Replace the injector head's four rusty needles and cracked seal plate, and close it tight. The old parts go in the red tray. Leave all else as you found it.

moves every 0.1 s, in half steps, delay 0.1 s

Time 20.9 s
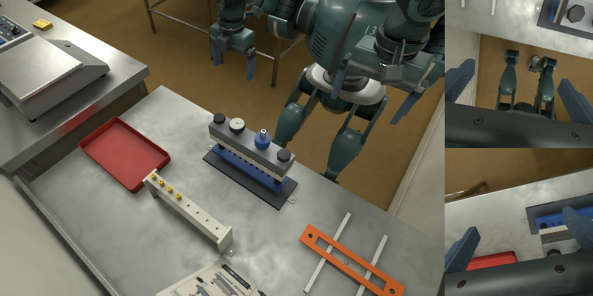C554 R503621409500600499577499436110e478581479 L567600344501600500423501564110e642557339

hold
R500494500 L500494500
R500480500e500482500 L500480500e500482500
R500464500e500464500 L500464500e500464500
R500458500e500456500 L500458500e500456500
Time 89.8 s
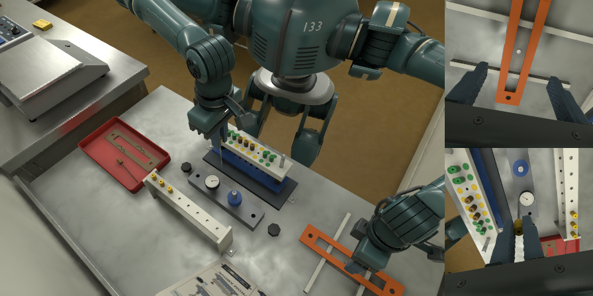C554 R496616341500600499436499423011e452558403 L569662289500600501436500423079e632589328

R589490550
R580494546
R567502540
R542516523
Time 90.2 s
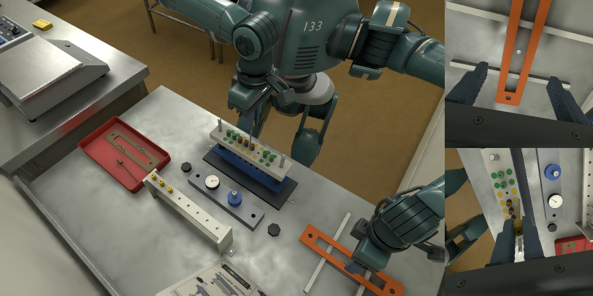C554 R514615352500600499436499423011e458553403 L570662289500600501436500423079e632589328

R518528509
R505522503e504500497
hold
R500500500
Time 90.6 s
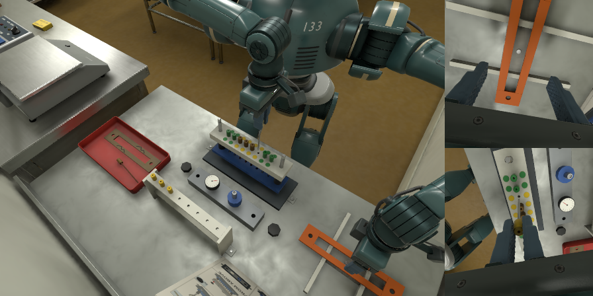C554 R518619354500600500436500423011e461553401 L569662289500600501436500423079e632589328

hold
hold
hold
R501504498
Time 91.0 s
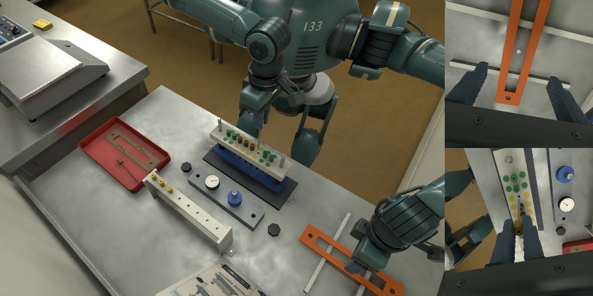C554 R518619354500600500436500423011e461552401 L569662289500600500436500423079e632589328

R502510496
R501514498
R500516500
R500518500
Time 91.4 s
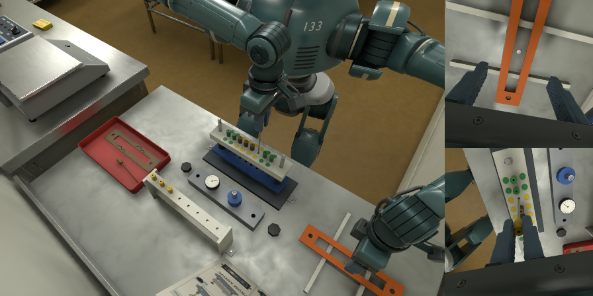C554 R518621354500600500436500423011e461553400 L569662289500600500436500423079e632589328

R500516500
R500510500
hold
hold
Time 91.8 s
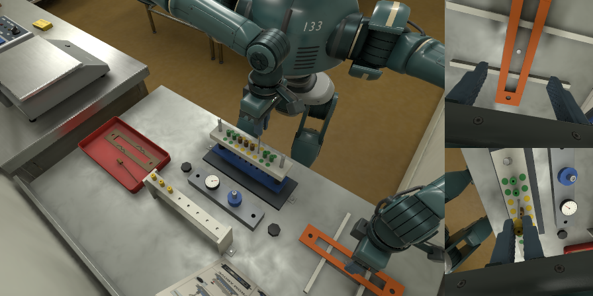C554 R518624353500600499436500423011e461554400 L569662289500600500436500423079e632589328

hold
R500524500
R502548501
R502562501
R500566500
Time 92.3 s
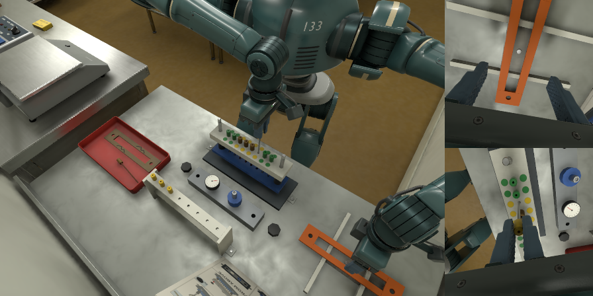C554 R518629354500600500436500423011e461556398 L569662289500600500436500423079e632589328

R499568502
R501564503
R502548501
R500532500e506508492
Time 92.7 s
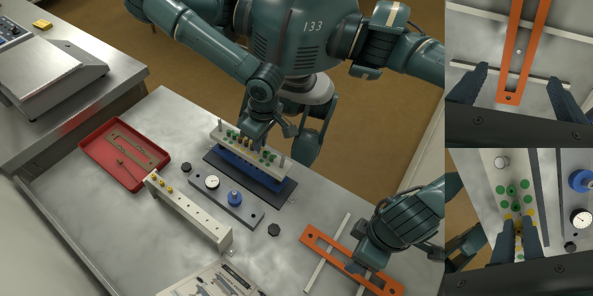C554 R518644354500600500436499423011e461562394 L569662289500600500436500423079e632589328

R500516500
R500504500500500500515
hold
hold
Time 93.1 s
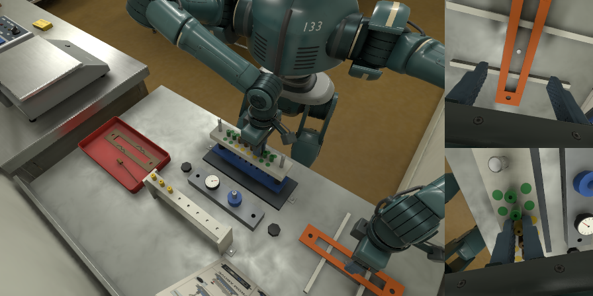C554 R518648354500600499436499423012e462563393 L569662289500600500436500423079e632589328

hold
hold
hold
R500482500504500502500
R497466501506500505500
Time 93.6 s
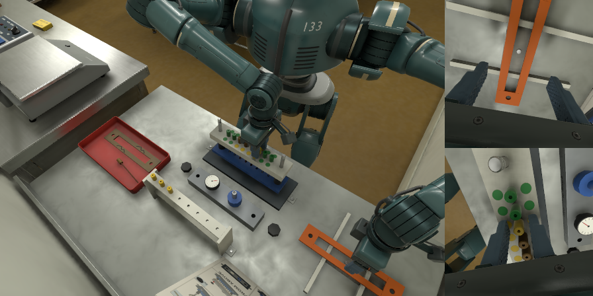C554 R518648354500600499436499423026e462563393 L569662289500600500436500423079e632589328

R493468505509500513500
R489480508515500519500
R489490508520500523500
R487496509521500526500
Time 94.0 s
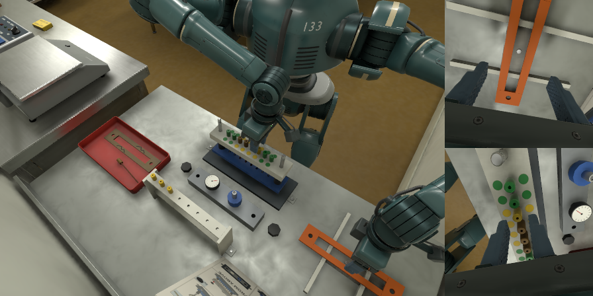C554 R517642355491599507436500423026e466561392 L569662289500600500436500423079e632589328

R487498509519500525500
R488500510518500522500
R491508509515500519500
R493516505511500514500
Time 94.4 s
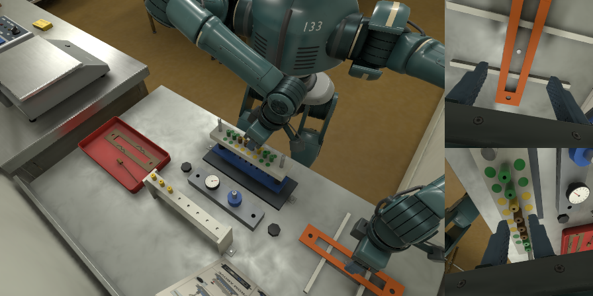C554 R514641357474594521436500423026e474561388 L569662289500600500436500423079e632589328

R496524503505500507500
R497530501503500504500
R500520500
hold
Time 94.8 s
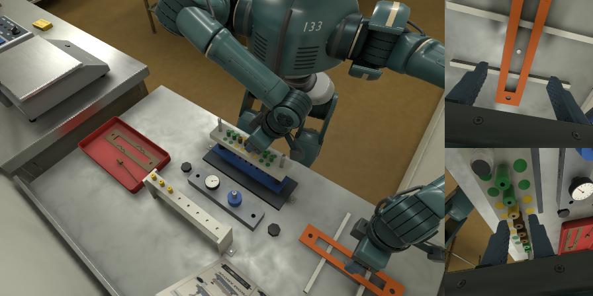C554 R513646358467591527436500423026e478565385 L569662289500600500436500423079e632589328

R500500500
R500500500498500499474
hold
R500500500
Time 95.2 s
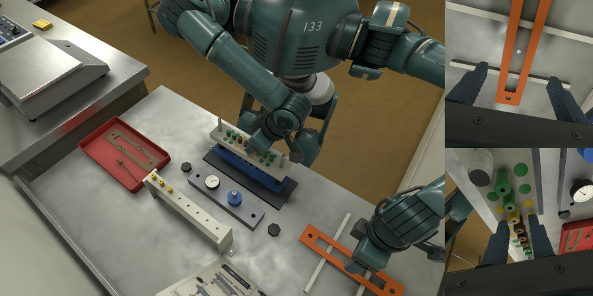C554 R513647357467591527436499423024e478565385 L569662289500600500436500423079e632589328

hold
hold
hold
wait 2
R500470500
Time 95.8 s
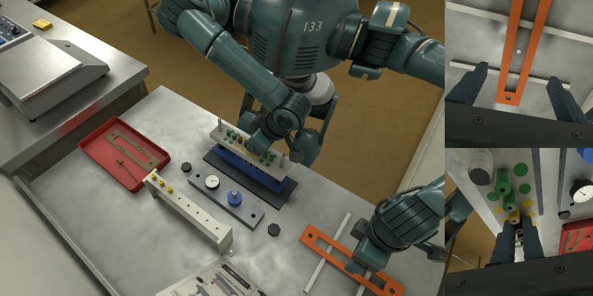C554 R513647357468591526436499423011e478565385 L569662289500600500436500423079e632589328

R498438499
R498416499e499458524
R499406497e502456528
R499400497e502458528
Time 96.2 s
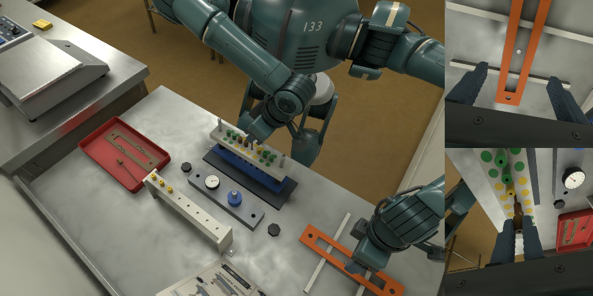C554 R513633357468591526436499423011e477559388 L569662289500600500436500423079e632589328

R496402500500500500500e497462530
R479414503494500495500e472462540
R457430506486502487500e441468551
R435454510481502480500e412478566
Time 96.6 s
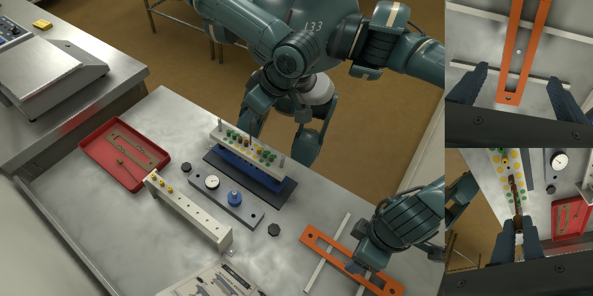C554 R510613358471593523436499423011e475551395 L570662289500600501436500423079e632589328

R420478512480502477500e397494574
R413510513480502477500e395514573
R410534516481502480500
R408546515482504482500
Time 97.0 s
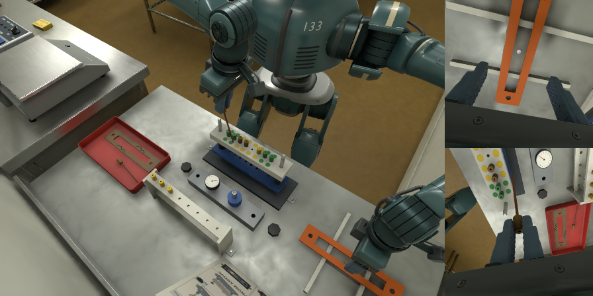C554 R493611361488599509434498424011e454549410 L569662289500600501436500423079e632589328

R408546515484504483500
R410546516483502480500
R410546516483502480500
R408546515482502482500e443560590
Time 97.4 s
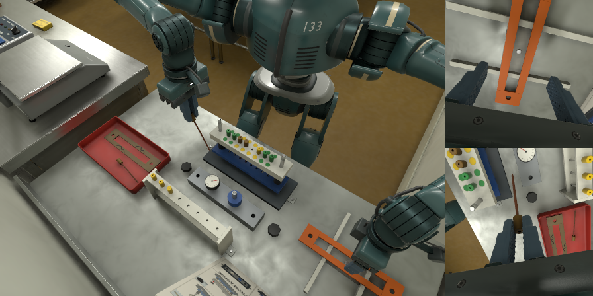C554 R473621364502600496433498426011e434560427 L569662289500600501436500423079e632589328

R408544515482502482500e455562587
R410544516482502482500e465564585
R408544515482502482500
R408544515482502482500
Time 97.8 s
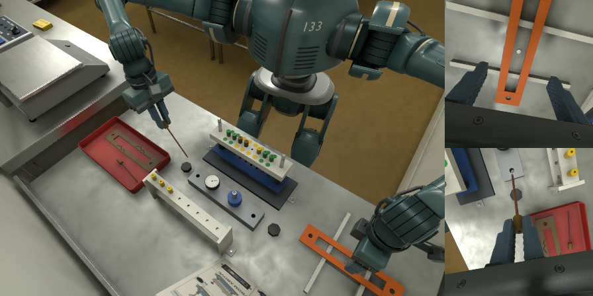C554 R453631367516597482431497427011e423574447 L569662289500600501436500423079e632589328

R408544515483504480500
R408544515483504480500
R408542515484502483500
R411544514484502483500
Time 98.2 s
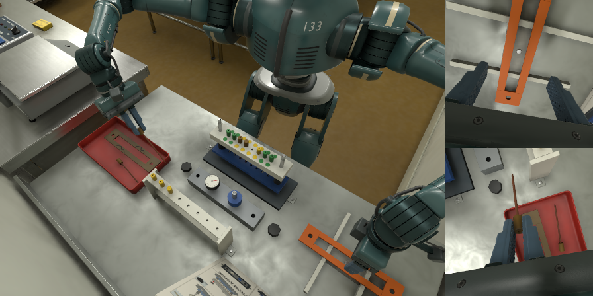C554 R432641371529591469430498429011e421587461 L569662289500600500436500423079e632589328

R416546512482502482500
R428552511482502482500
R442556509482502482500
R457564506484502483500e497520487
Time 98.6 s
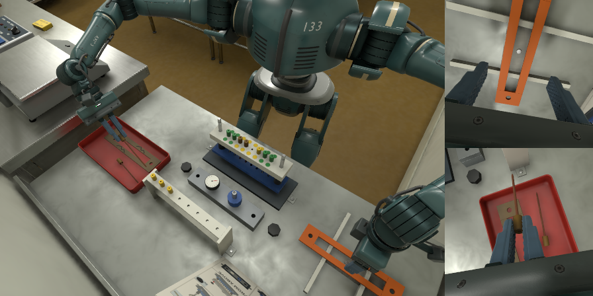C554 R415651373540581457428499430011e421594466 L569662289500600500436500423079e632589328

R467568504484502483500e496520480
R475572501484502483500
R479572501484502483500
R484566501485502486500
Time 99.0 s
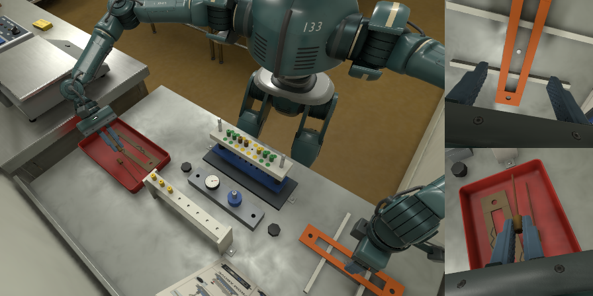C554 R408667374549569447427500431011e420599462 L569662289500600500436500423079e632589328

R487556503488502488500
R493532501
R498510499496500498510
hold
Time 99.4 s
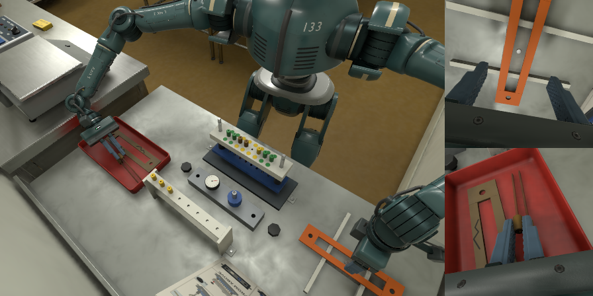C554 R405676374554561442427500432011e420607456 L569662289500600500436500423079e632589328

hold
hold
hold
hold
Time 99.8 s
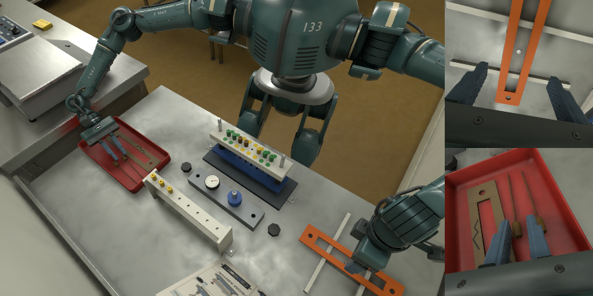C554 R405676374553561442427499432021e420607456 L569662289500600500436500423079e632589328

R500496500502500501500
R499474502506498505500
R499448502512498512500
R504430495516496517500
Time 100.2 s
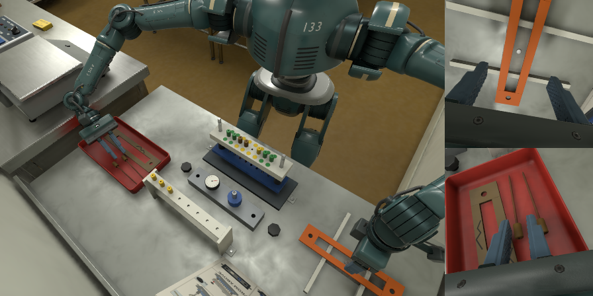C554 R405672375552565444427500432021e420606457 L569662289500600501436500423079e632589328

R513424486519496520500
R531434473519496520500e501454498
R549448459519496520503
R560456447517496520500
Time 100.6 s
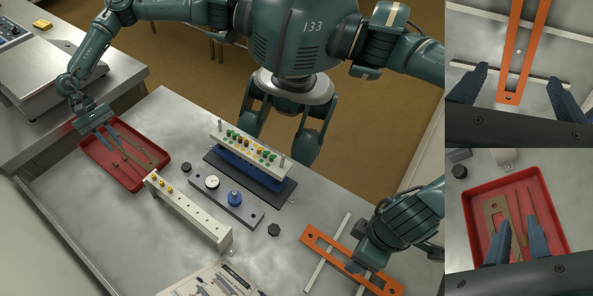C554 R410657371543578455429499430022e420596460 L569662289500600500436500423079e632589328

R565462441518496518500
R569464440518496518500
R569464440516496517500
R567464441516498517500
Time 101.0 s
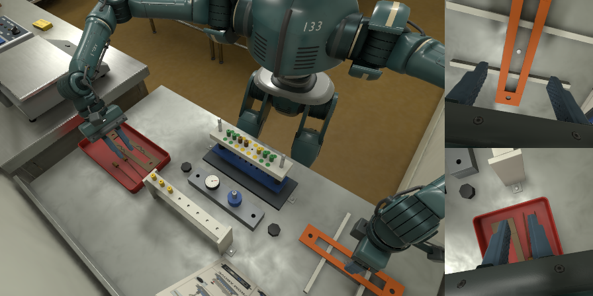C554 R425649358532589468431498427024e420588450 L569662289500600500436500423079e632589328

R567464441515498519503e523448418
R567464441517496520500e532444411
R567464441518496518500e541452407
R567472441518496518500e550460402
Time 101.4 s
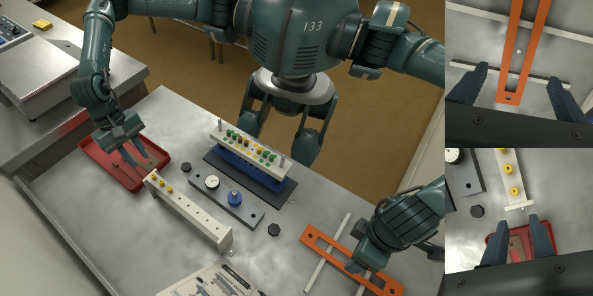C554 R439641345520596480433498426027e425577432 L569662289500600500436500423079e632589328

R567484441519496520500
R565502441518496522500
R560518447519496520500
R542534465514498513500
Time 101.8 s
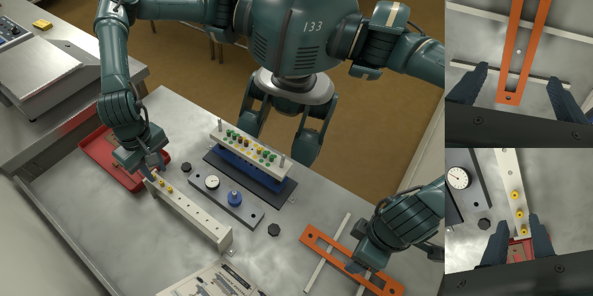C554 R454639332505600495436499424027e437571411 L569662289500600500436500423079e632589328

R520540483505498507500
R504526495
R500508500500500500500
hold
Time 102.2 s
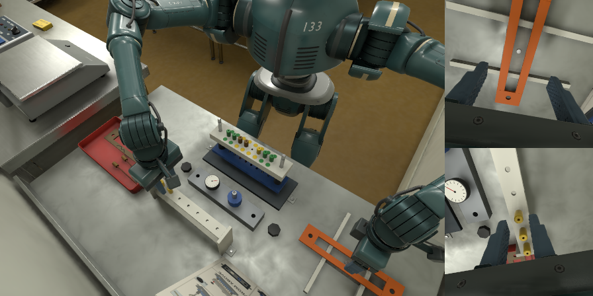C554 R458645329500600500436500423027e445573401 L569662289500600500436500423079e632589328

hold
R500516500
R500530500
R500536500
R500532500
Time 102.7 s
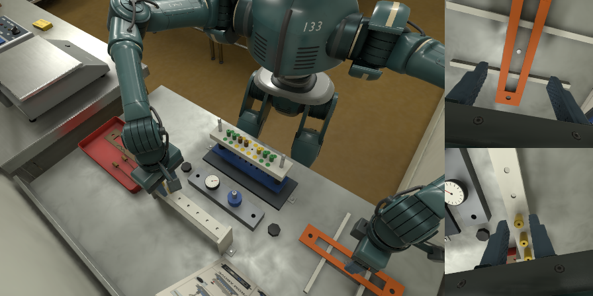C554 R458649329500600500436500423027e444575400 L569662289500600500436500423079e632589328

R500520500
hold
hold
R500498500500500500473
hold
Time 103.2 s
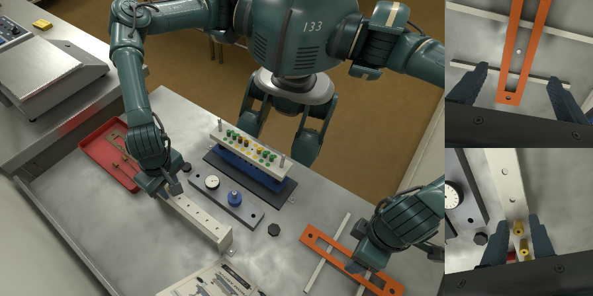C554 R458653329500600500436500423027e444577399 L569662289500600500436500423079e632589328

R500500500
hold
hold
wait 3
R500472500
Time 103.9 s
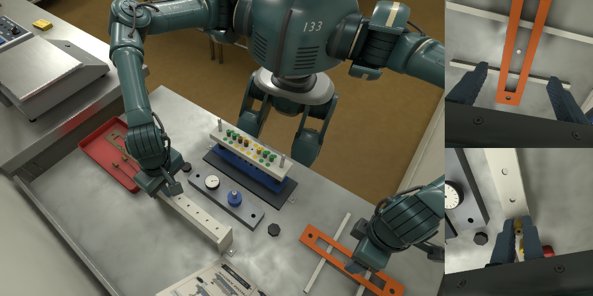C554 R458652329500600500436500423011e444577399 L569662289500600500436500423079e632589328

R500442500
R500418500e507458512
R498410499e512456512
R498406499
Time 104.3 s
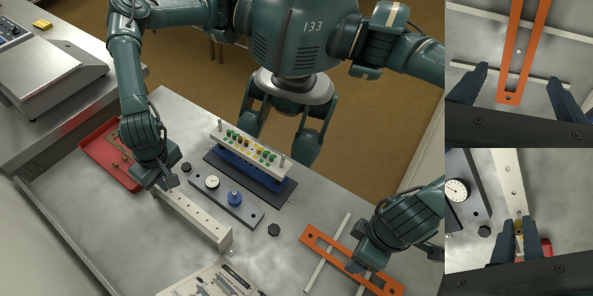C554 R458642329500600499436499423011e445572401 L569662289500600500436500423079e632589328

R504408502
R527428513
R552452526
R574472536
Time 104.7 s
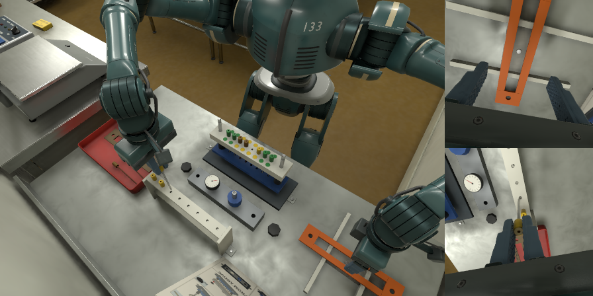C554 R460623330500600499436500423011e447564404 L569662289500600501436500423079e632589328

R588482543
R595486547500500500500e516462517
R594486549e522462513
R592486548
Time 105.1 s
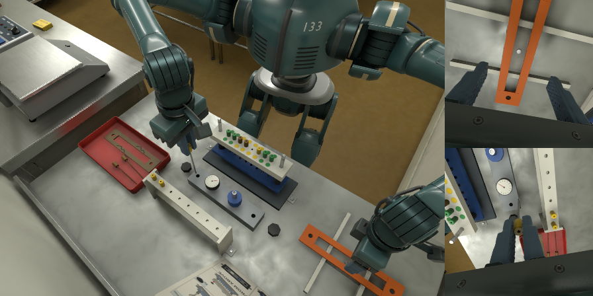C554 R478618339500600499436499423011e449556408 L569662289500600501436500423079e632589328

R592486548
R593486546
R592488545
R583494543e535474497
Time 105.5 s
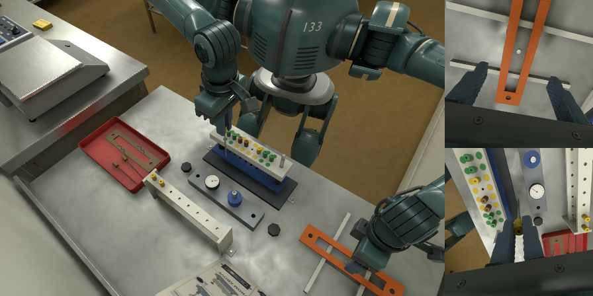C554 R498615349500600499436499423011e455550409 L569662289500600501436500423079e632589328

R569502536e533478496
R545516522
R520528510
R504522502
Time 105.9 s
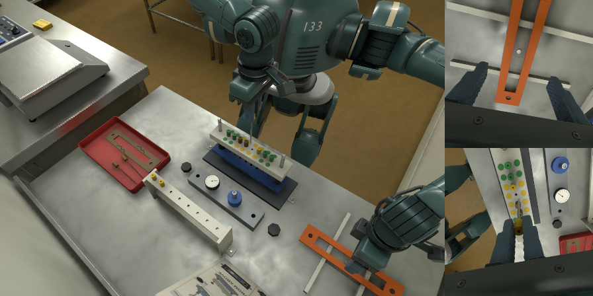C554 R514616357499600499436499423011e461545408 L570662289500600500436500423079e632589328

R500508500
hold
R500500500
hold
R500506500502500501500
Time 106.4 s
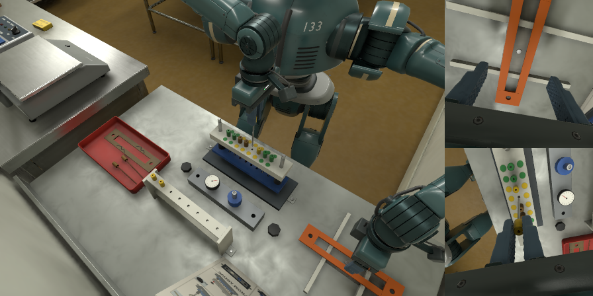C554 R514619357500600499436500423011e461546407 L569662289500600500436500423079e632589328

R500512500
R501516498502500501500
R500516500
R500516500
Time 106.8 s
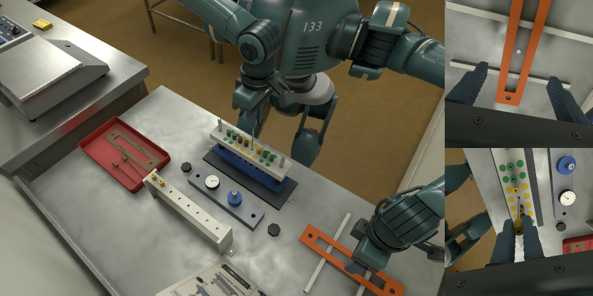C554 R514621357499600501436500423011e462547406 L569662289500600500436500423079e632589328

R500516500
R500510500
R500504500
hold
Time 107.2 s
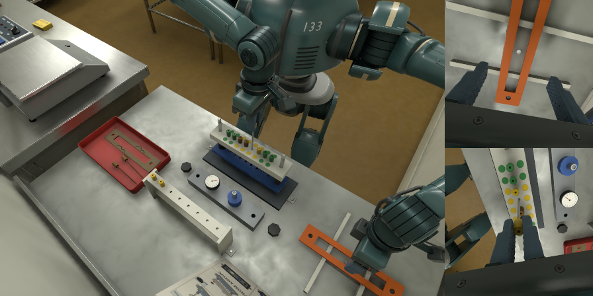C554 R514624357499600501436500423011e462548405 L569662289500600500436500423079e632589328

hold
R500524500
R500548500
R501564503
R502566501e508516479
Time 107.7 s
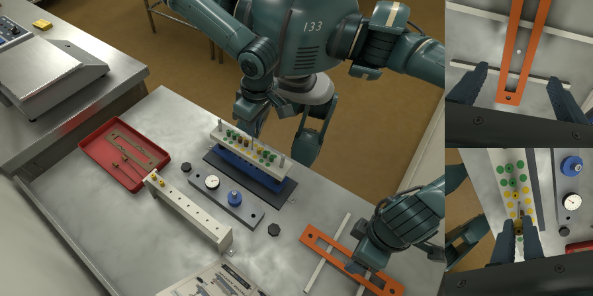C554 R514631357499600501436500423011e462550403 L569662289500600500436500423079e632589328

R502566501
R500562500
R499550502
R499532502
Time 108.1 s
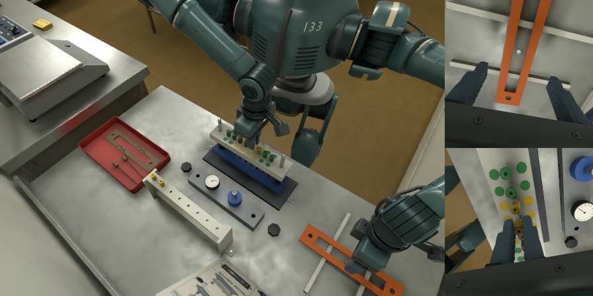C554 R514645357499600501436500423011e463554398 L569662289500600500436500423079e632589328

R502516501
R502504501500500500515
hold
hold
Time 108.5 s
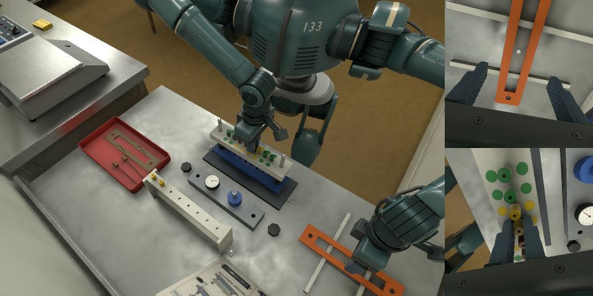C554 R514648357499600501436500423017e464556396 L569662289500600500436500423079e632589328

hold
hold
hold
R498482499502500501500
R496466500505500504500
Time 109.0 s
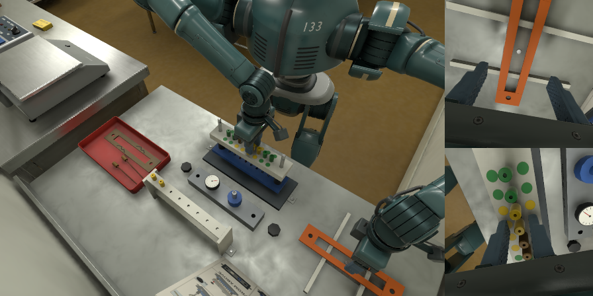C554 R514648357499600501436500423026e464556397 L569662289500600500436500423079e632589328

R494468504509500513500
R491482509514500520500
R489490508520500523500
R487494509520500523500
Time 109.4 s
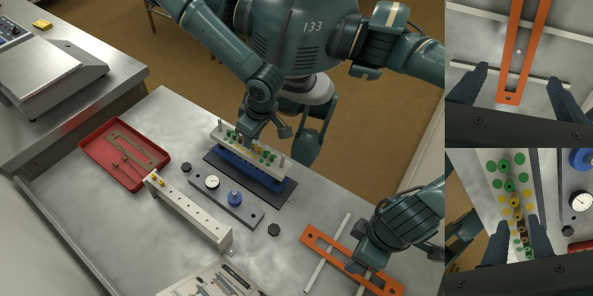C554 R513642358488599509436499423026e467554396 L569662289500600500436500423079e632589328

R487498509520500523500
R488502510518500522500
R490508506515498519500
R493514505511498514500
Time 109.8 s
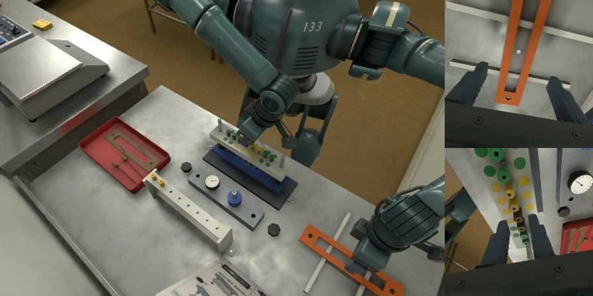C554 R510642360472593523436500423026e475555392 L569662289500600500436500423079e632589328

R496524505507500508500
R499530502e514510489
R500522500e510504494
Re501500498
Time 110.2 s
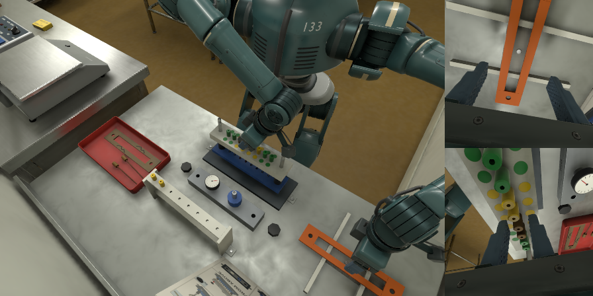C554 R509647361468591527436500423026e480558388 L569662289500600500436500423079e632589328

hold
R500500500500500500474
hold
hold
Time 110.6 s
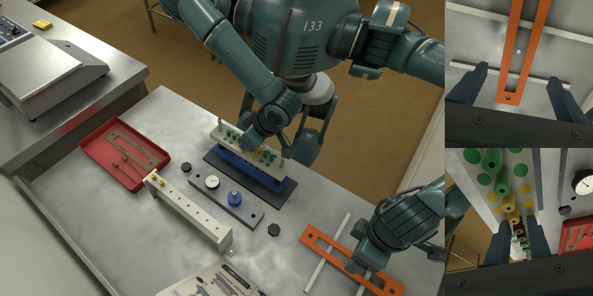C554 R509647361468591527436500423017e480558388 L569662289500600500436500423079e632589328

hold
hold
hold
R500472500
R500440500
